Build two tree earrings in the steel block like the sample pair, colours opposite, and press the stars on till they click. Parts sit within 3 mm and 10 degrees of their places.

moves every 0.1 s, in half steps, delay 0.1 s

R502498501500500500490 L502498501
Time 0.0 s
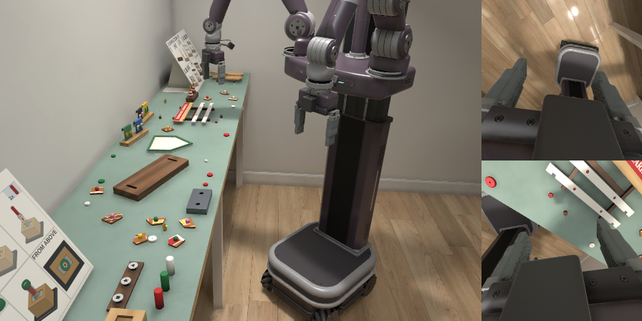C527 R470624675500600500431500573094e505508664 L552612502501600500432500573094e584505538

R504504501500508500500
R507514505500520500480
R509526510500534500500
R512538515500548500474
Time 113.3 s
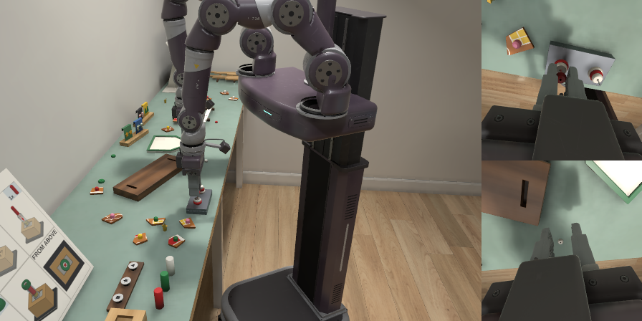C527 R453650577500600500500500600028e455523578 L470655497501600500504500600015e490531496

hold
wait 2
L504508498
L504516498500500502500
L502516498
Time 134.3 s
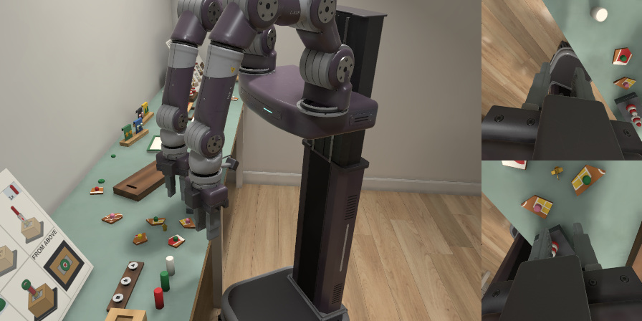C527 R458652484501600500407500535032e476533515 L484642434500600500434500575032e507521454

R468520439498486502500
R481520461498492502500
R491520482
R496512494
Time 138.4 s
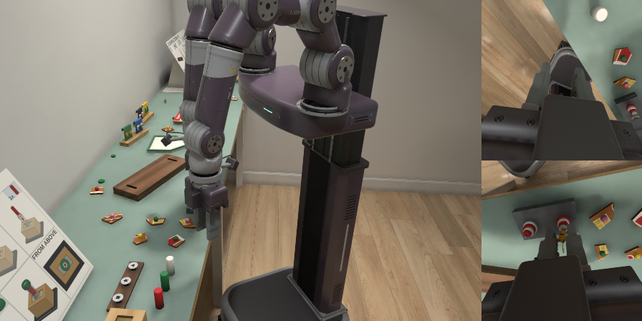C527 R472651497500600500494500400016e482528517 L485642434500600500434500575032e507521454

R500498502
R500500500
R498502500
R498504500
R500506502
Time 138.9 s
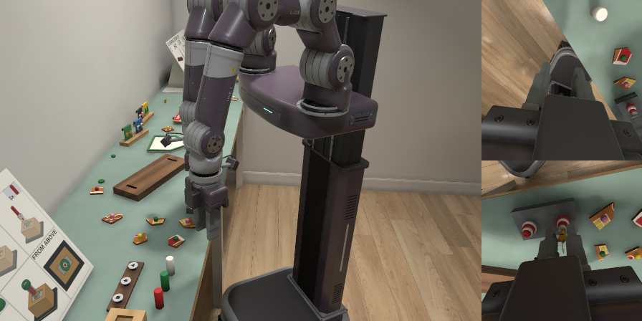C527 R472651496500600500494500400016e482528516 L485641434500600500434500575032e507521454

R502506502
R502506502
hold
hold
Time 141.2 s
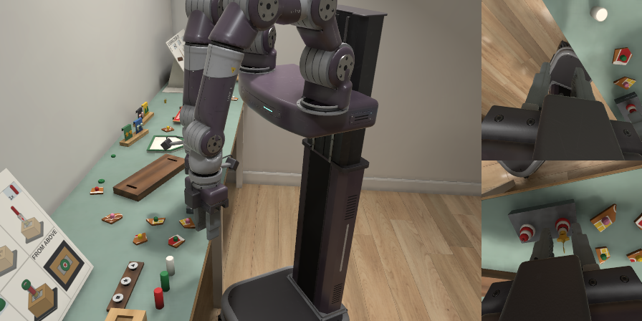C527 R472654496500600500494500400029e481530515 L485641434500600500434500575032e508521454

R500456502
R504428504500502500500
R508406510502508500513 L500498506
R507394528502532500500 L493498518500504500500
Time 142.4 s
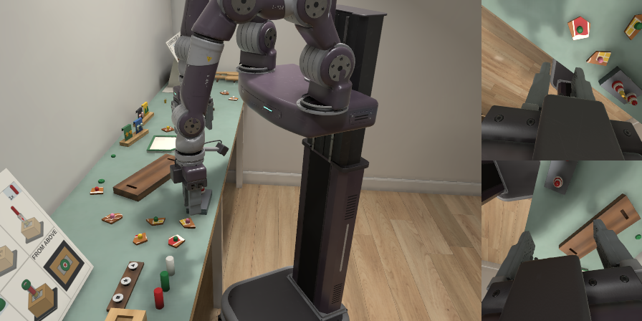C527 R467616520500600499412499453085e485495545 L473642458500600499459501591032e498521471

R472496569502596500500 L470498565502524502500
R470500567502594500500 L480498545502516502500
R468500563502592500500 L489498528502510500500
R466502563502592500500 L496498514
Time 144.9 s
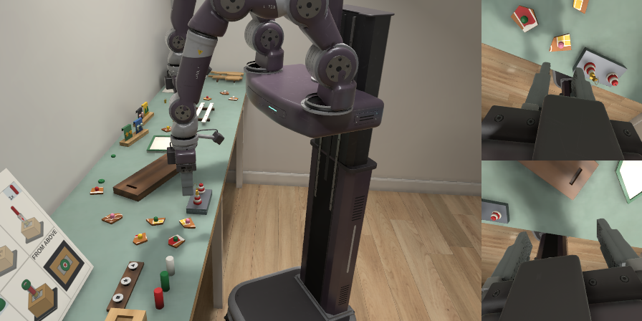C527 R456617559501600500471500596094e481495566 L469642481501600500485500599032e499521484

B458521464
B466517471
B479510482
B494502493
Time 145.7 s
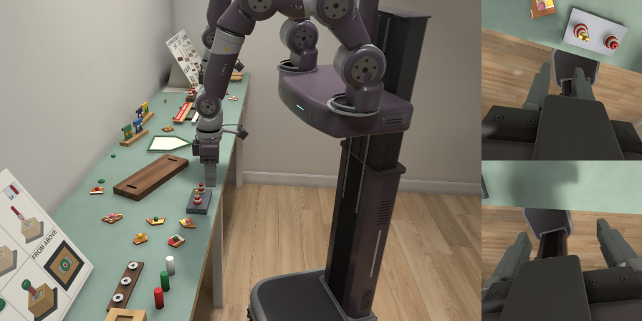C527 R478617572500600500482500598094e506495576 L482642493501600501497499600032e513522492

B494464482
B493457478
B492451476
B492446473
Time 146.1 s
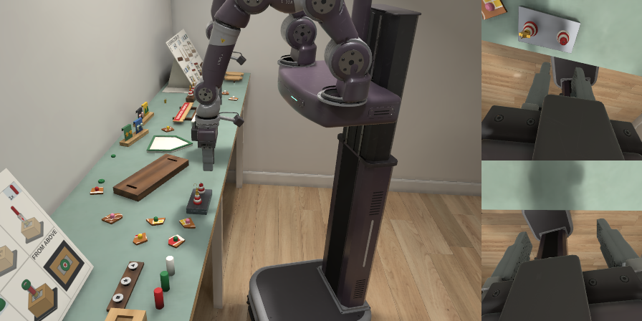C527 R479616591500600500487500599094e506495596 L479641512500600501502499600032e509521511

B491442471
B490438469
B490435468
B490432466
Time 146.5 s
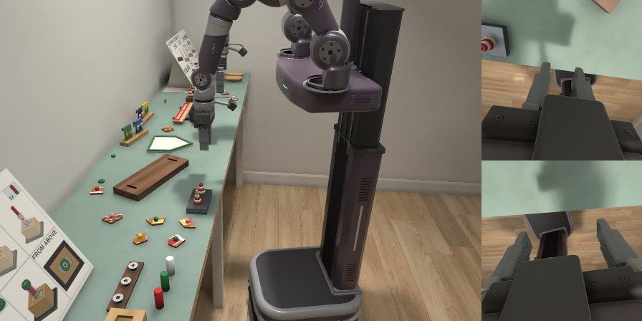C527 R481616631500600500497500600094e508495627 L473641552500600501512499599032e503521543

B489431465
B489432465
B489433466
B490435468
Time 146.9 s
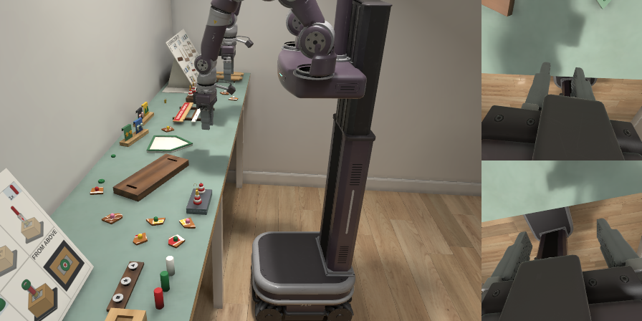C527 R488616672500600500508500600094e515495665 L471641594501600500523500597032e501522582

B490437469
B490440470
B491444472
B493449475
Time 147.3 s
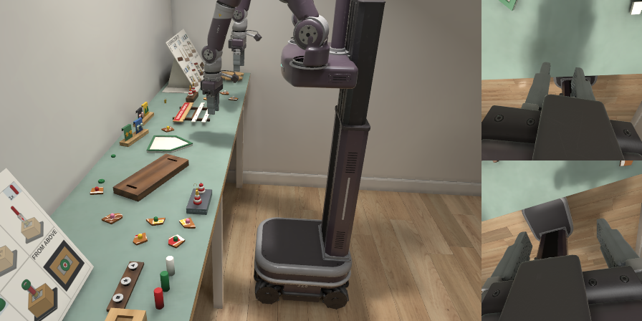C527 R498616707500600500518500598094e524495698 L474641631501600500532500595032e502522617

B494456478
B494463481
B495470485
B497477488
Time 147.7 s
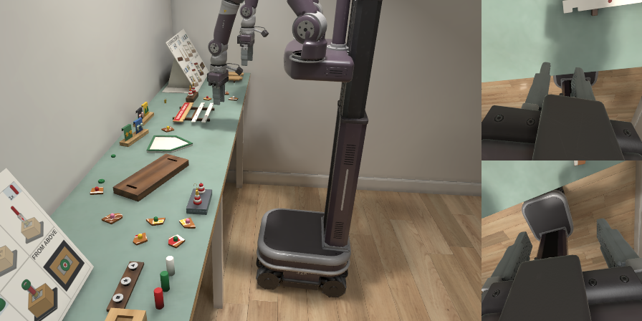C527 R507617731500600500524500597094e533495722 L478641657501600500538500592032e505522642

B498484492
B499492496
B503499498
B511502497
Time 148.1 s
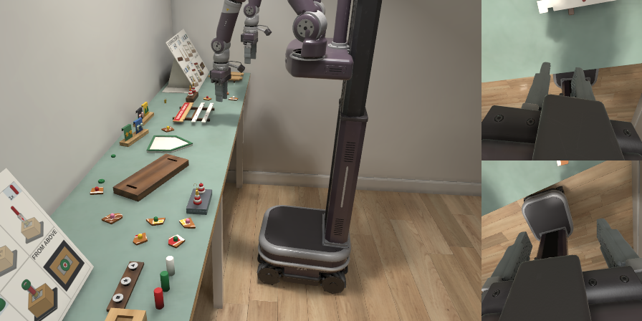C527 R510616738500600500526500597094e537495730 L480641665500600500540500592032e507522651

B521504494
B532506491
B541507488
B549508485
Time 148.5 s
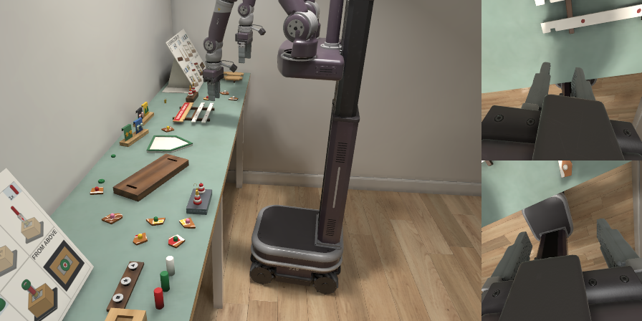C527 R503616738499600500528500596094e529495731 L472641666500600500542500591032e498522653

B554509483
B558510483
B559510482
B560510482
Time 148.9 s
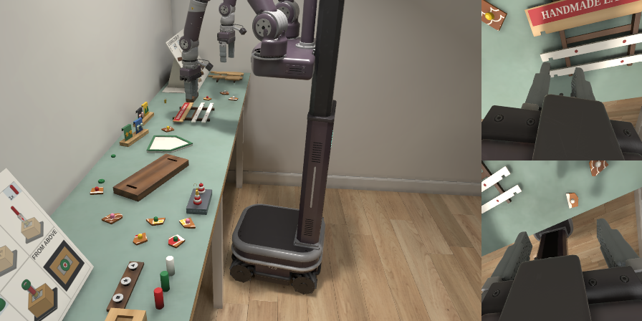C527 R479616744500600500533500594094e508495734 L443641673500600500547500588032e473522657

B557509483
B553508484
B547508485
B540507488
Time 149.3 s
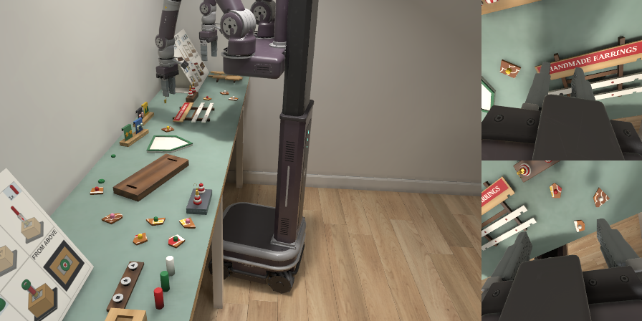C527 R457617750500600500538500593094e486495739 L418642681501600500551499586032e447522664

B532506491
B521504494
B511502496
hold
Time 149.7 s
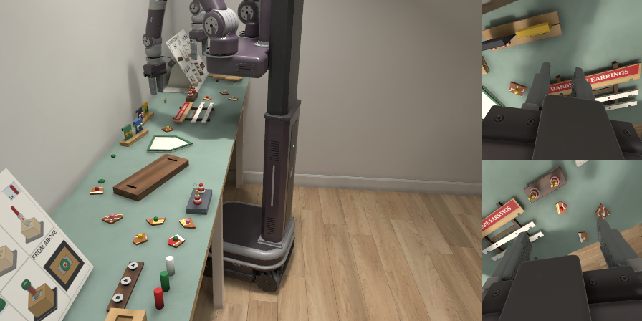C527 R447616753500600500540500591094e474495742 L406642685501600500554499584032e432521668

hold
hold
hold
hold
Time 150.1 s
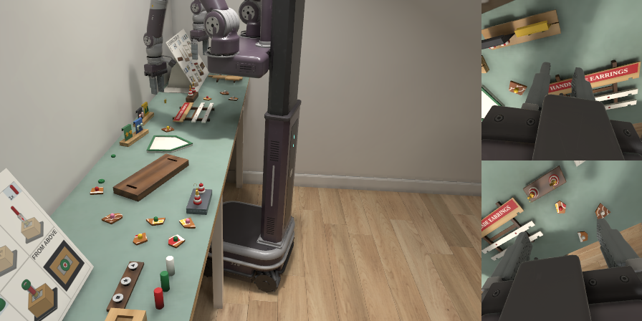C527 R448616753500600500540500591094e473495742 L407641685500600500554500584032e431521668

hold
hold
hold
L503504516
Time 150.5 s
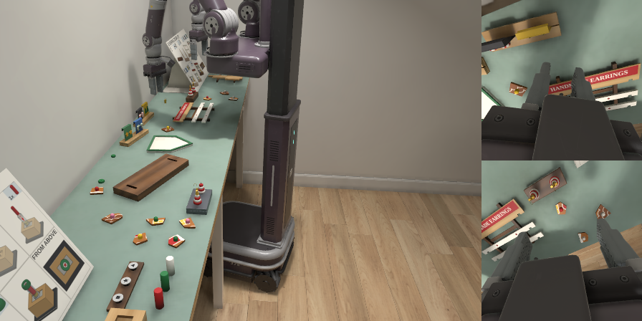C527 R447616753500600500540500591094e473495742 L406641685501600500554500584032e431522668

L501512534500502500500
L498520555500504500500
L499524574
L501530588500502500500
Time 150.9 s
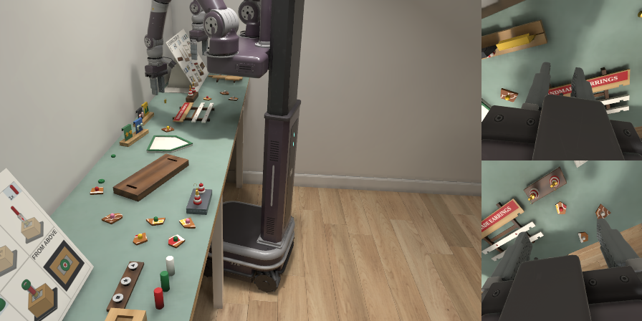C527 R447616753500600500540500591094e473495742 L406645695501600500555500583032e431525673

L502534598
L501534603
L500532599
L500528584504498502500
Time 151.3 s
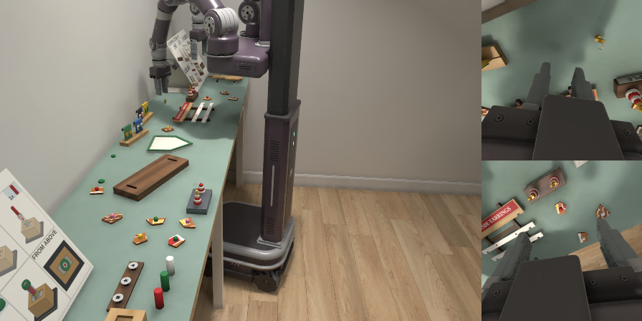C527 R447616753500600500540500591094e473495742 L406653717501600499556501583032e433537686

L502524568504496502500
L502516547
L501508528
L501502513
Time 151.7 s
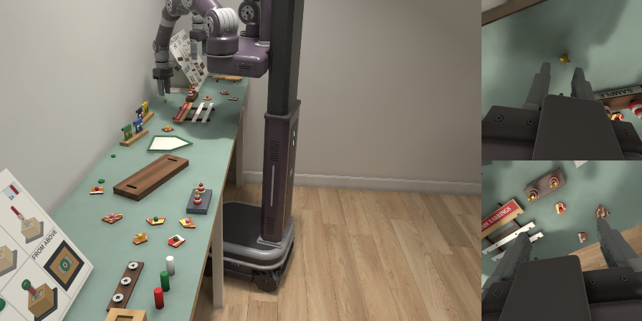C527 R447616753500600500540500591094e473495742 L406657729500600499554500584032e435548693

hold
L501498499
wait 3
L500498497
hold
L500496497
hold
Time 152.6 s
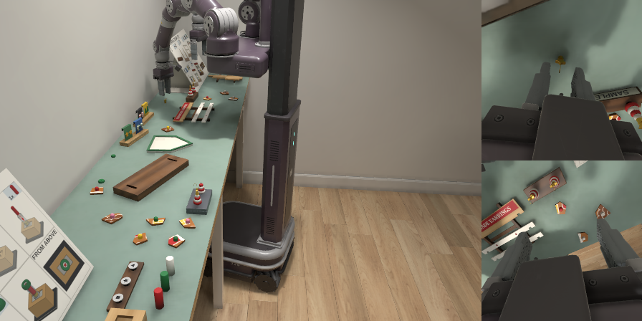C527 R447616753500600500540500591094e473495742 L405658731500600500554500584032e435550694

hold
hold
L497508500500502500500
L494520500500506500500
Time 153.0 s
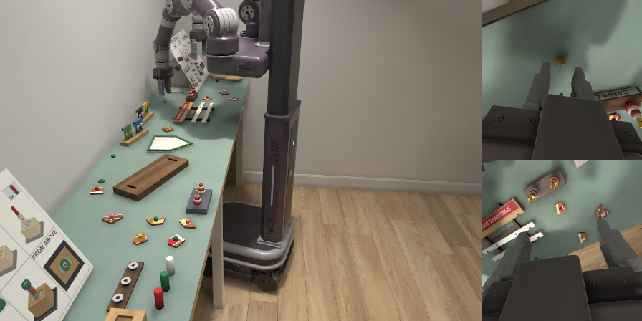C527 R447616753500600500540500591094e473495742 L405657731500600500554500584032e435549694

L496532498
L499536499
L500530497
L501520499
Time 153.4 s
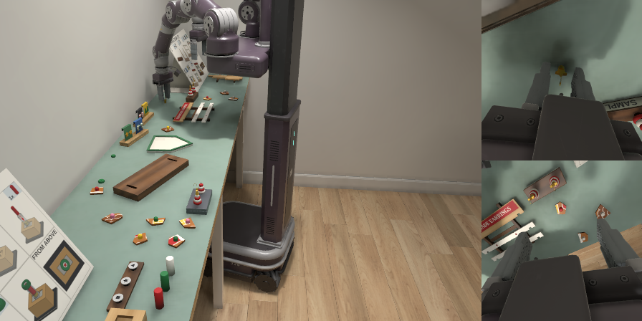C527 R447616753500600500540500591094e473495742 L404665732500600500556500583032e434556694

L501510499
L503506497
hold
L500500497500500500468
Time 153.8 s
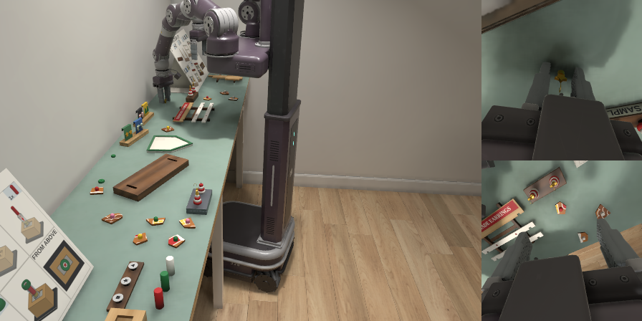C527 R447616753500600500540500591094e473495742 L404668732500600500556500583032e434559695

hold
hold
hold
L503494497
L502476496
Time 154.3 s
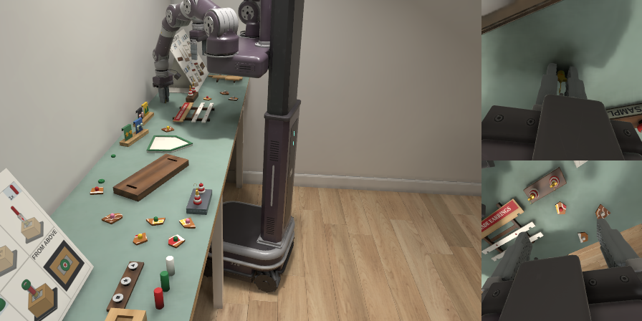C527 R447616753500600500540500591094e473495742 L404668732500600500556500583016e434560695

L499456490500498500500
L499444463500488500500
L498438432500476500500
L497442401499466499500
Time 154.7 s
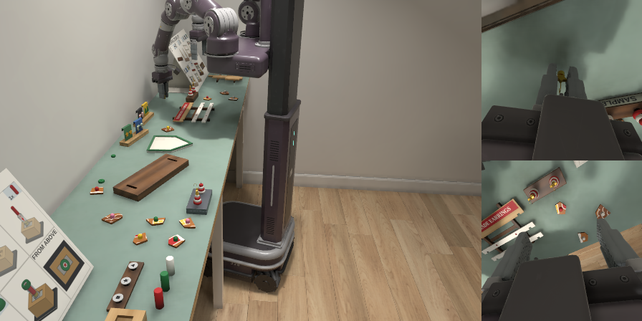C527 R447616753500600500540500591094e473495742 L404661730500600500555500584016e434550693

L498454381499460499500
R500498497 L499464370499456499500
L502470367497452500500
L506476366497450500500
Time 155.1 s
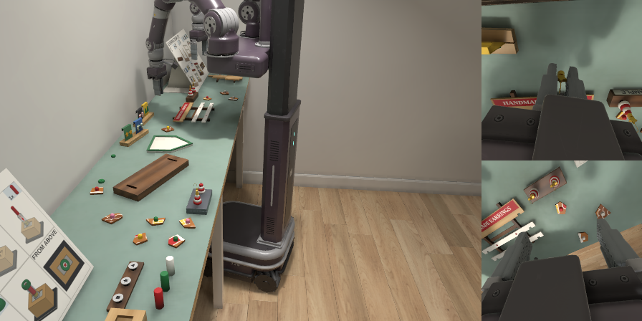C527 R447616753500600500540500591094e473495742 L403650708500600501531499595016e431533680

L510480365497448500500
L515482363499444499500
L517486372499446499500
L513492421497466500500
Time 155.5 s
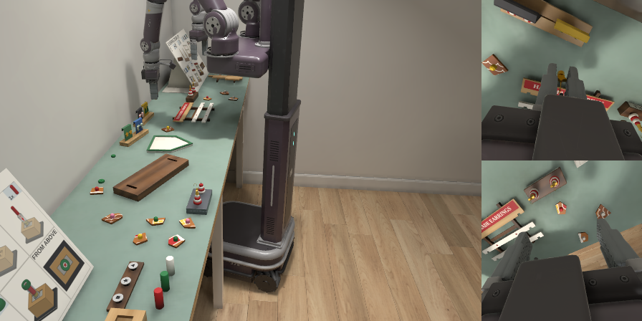C527 R447616753500600500540500591094e473495742 L405645675500600501487499599016e428523662

L506496473497488500500
hold
hold
hold
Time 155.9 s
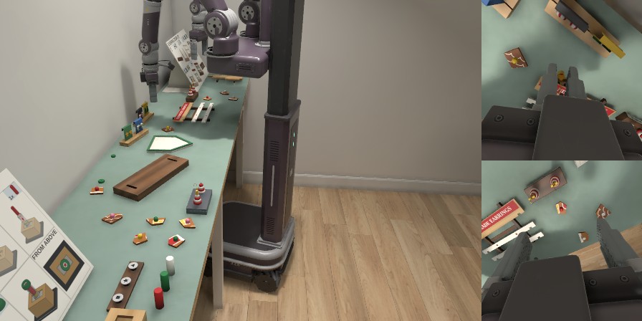C527 R447616753500600500540500591094e473495742 L406644665500600500473500596016e428521656

hold
L512494441500472500500
L520490385500444500500
L527490366500434500500
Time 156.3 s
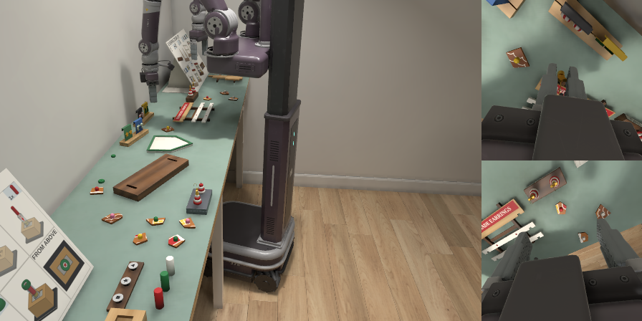C527 R447616753500600500540500591094e473495742 L407643660500600500464500593016e427520653

L531492367499432499500
L534492370497430500500
L540494368497426500500
L543494371499424499500
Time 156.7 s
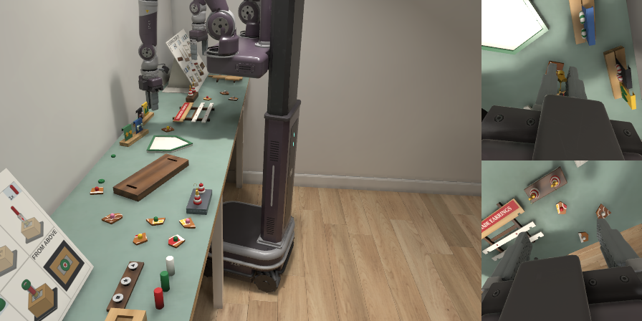C527 R447616753500600500540500591094e473495742 L413642631500600501423499564016e428517632

L547494369499422499500
L548496371497424500500
L552498373497424500500
L555498376499426499500
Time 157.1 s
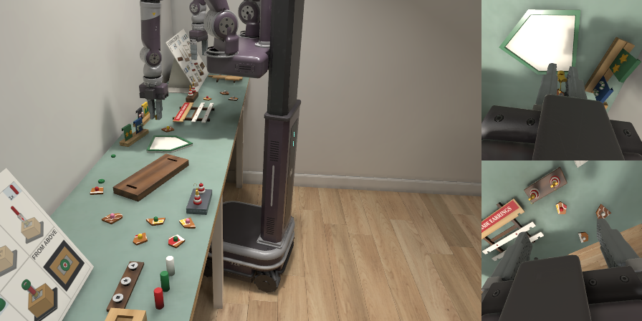C527 R447616753500600500540500591094e473495742 L422641603500600501401500510016e435516610

L559498377499428499500
L562498377497432500500
L566500379497434500500
L569500382499438499500
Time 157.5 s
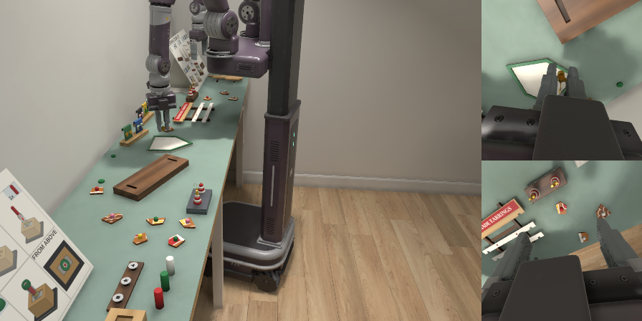C527 R447616753500600500540500591094e473495742 L434641576499600501410500457016e447517592

L570502383499440499500
L574504385497442497500
L576504387497446497500
L578506390499448499500
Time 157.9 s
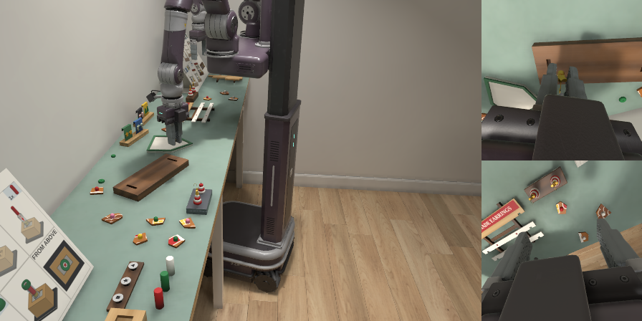C527 R447616753500600500540500591094e473495742 L449642551500600501438501422016e460522578

L581508393497450500500
L584510396497452500500
L582514403499456499500
L571518418499462499500
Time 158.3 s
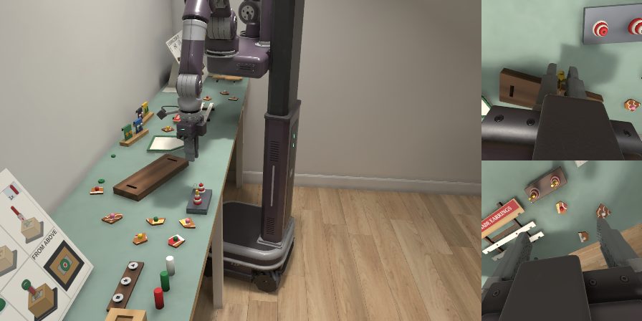C527 R447616752500600500540500591094e473495742 L466644527499600501472501404016e473531567

L554520438496472498500
L536522462496484498500
L518522481497492500500
L506512495
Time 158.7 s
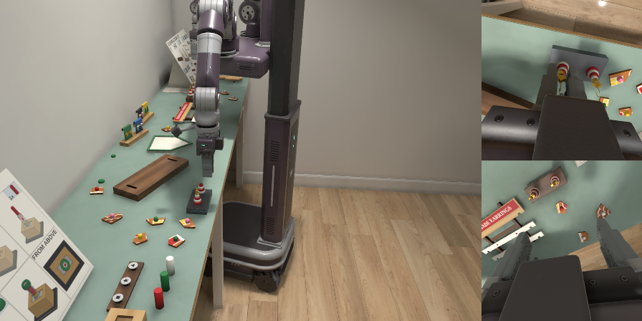C527 R447616752500600500540500591094e473495742 L478648513500600501493501400016e480542561

L503502500500498500500
L501498501
hold
hold
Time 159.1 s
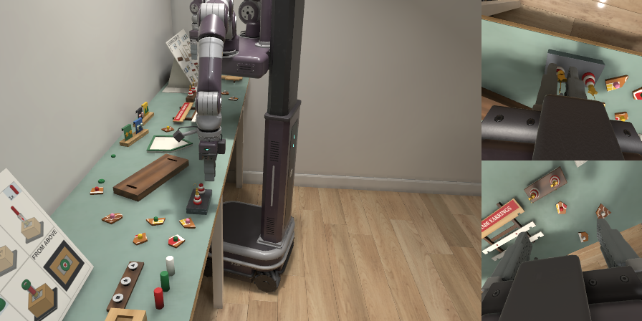C527 R447616753500600500540500591094e473495742 L479651512500600500496500400016e481544561

hold
L500498503
L500498506
hold
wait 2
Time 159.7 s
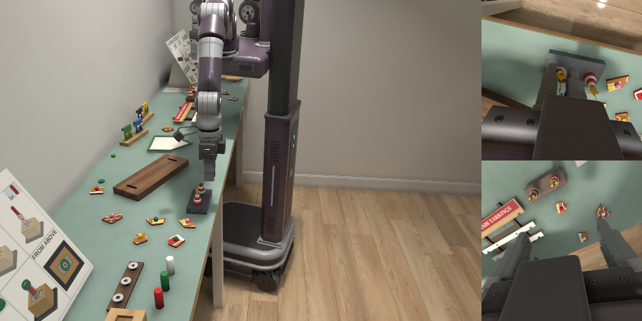C527 R447616752500600500540500591094e473495742 L479651512500600500496500400016e481544561

L484496501
L470496503
L471500504499500499500
L481504503
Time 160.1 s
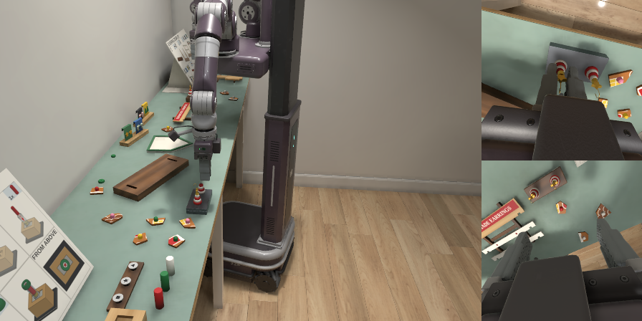C527 R447616752500600500540500591094e473495742 L475651512500600500496500400016e479544561

L491502502
hold
hold
hold
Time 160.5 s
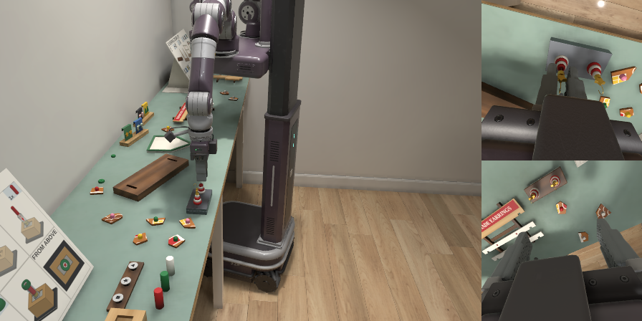C527 R447616752500600500540500591094e473495742 L473651512500600500496500400016e477544561

hold
L499500501
L499504501
L500508500
L501508501
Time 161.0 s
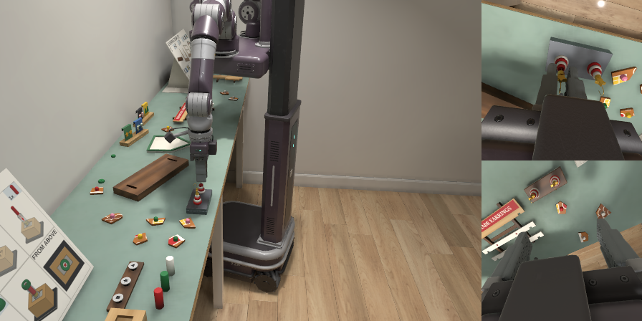C527 R447616752500600500540500591094e473495742 L473652512500600500496500400016e477545561

L500506503
L500504503
L501504501
hold
